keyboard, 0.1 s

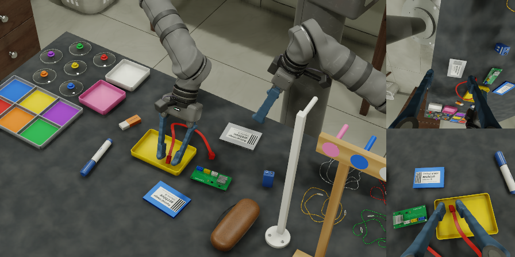R -58 1200 1083, -23 88 -41, -87 0 49, 28. L 198 1105 1181, -28 95 14, -43 0 -90, 90. Camera 1229, 0 71 70, 100 0 0

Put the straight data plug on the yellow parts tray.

R> r2
